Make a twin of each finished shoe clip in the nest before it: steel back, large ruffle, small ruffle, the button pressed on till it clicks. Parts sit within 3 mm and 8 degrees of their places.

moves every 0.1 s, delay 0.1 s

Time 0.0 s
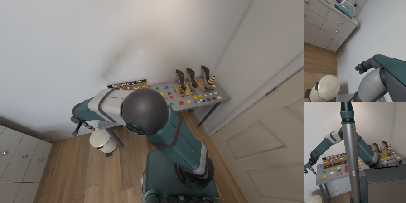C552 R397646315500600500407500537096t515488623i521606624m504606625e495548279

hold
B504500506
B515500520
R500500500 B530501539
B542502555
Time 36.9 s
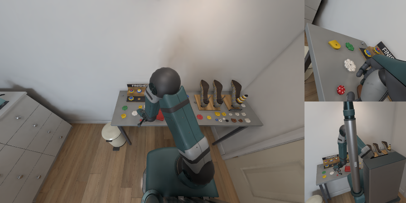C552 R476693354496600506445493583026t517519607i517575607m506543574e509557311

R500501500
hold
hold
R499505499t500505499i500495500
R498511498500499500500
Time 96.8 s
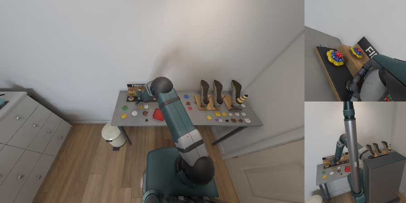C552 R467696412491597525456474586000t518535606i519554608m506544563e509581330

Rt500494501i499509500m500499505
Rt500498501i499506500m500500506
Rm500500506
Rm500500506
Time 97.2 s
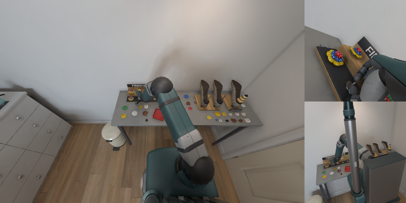C552 R467696412491597525456474586006t518532607i518561608m506544568e509581330

Rm500500505
Rm500499503
R500498500m500500502
R501495500
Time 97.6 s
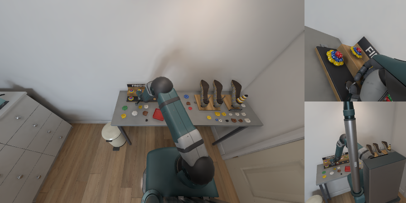C552 R467696412491597525456474586005t518532607i518562608m506543573e509580330

R502490500
R503486500m500501501
R503486501
R503488501500501500500
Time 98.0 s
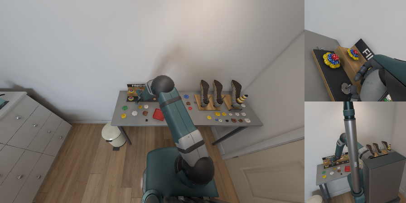C552 R468691412491596525456474586006t518532607i518562608m506543574e511577329

R503494501
hold
hold
hold
R502493500t499489501i499512500
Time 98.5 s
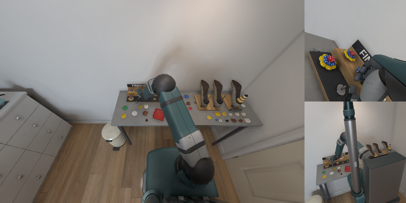C552 R469690412491597525456474586006t518532607i518562608m506544574e511576328

R506486500500501500500t498483503i498519503
R519481501500503500500i498517503
R532481502500505500500t498490502
R545487503499508500500
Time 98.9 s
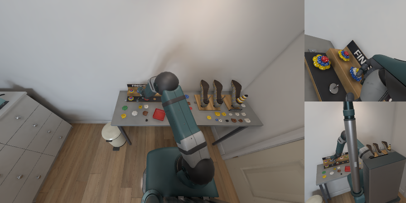C552 R476683412492596525460474588031t516515609i516580611m506544574e515570326

R552493503498510501500
R556498504497511501500
R557499504496512501500
R558500504495513502500
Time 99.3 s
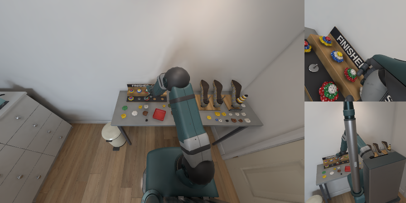C552 R497682414494597522474477594034t515513610i516580611m506544574e525565326

R558500504495513502500
R559500505495514502500
R558500504495514503500
R558500504495514503500
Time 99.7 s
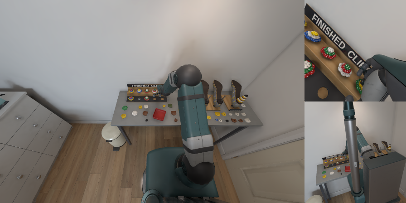C552 R520682415494598516494483598034t515513610i516580611m506544574e535563327

R559500504495514503500
R559500504495515503500
R558500504495515504500
R558500503496514504500
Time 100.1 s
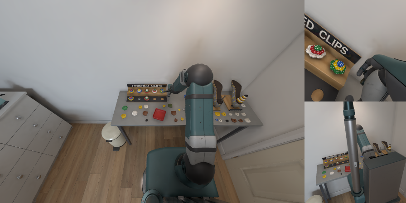C552 R540682416492599511512490599034t515513610i516580611m506544574e542563327

R559500503496514503500
R559500503496513503500
R558501503497513503500
R557504503498513503500
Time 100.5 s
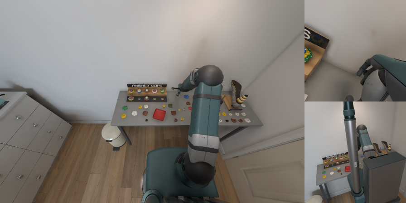C552 R566682418489599507534497594034t515513610i516580611m506544574e555565328

R556508503498512502500
R549517502498509501500
R539523502499507500500
R525523501500504500500
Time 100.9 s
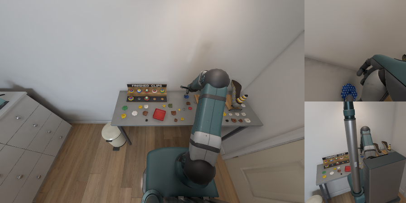C552 R584687419487599506546500589034t515513610i516580611m506544574e562570329

R514517500501502500500
R506509499
R503504499
R501501500500500500500
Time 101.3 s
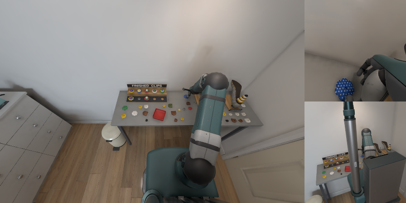C552 R589693419487599507549500587034t515513610i516580611m506544574e566576332

hold
hold
R499504501
R497510502
R496516502500499500500
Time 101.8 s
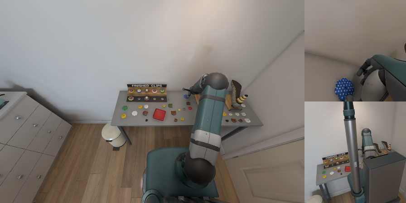C552 R589694419487599507549500587034t515513610i516580611m506544574e566578333

R497518502
R498515501
R499511500
R500505500
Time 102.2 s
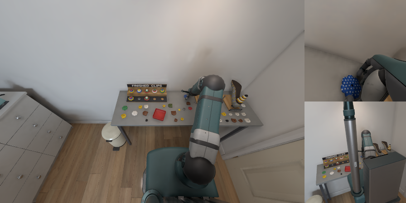C552 R588700420487599507548500588034t515513610i516580611m506544574e566582334

hold
hold
R500503500t501505497i500495497
R500504500
hold
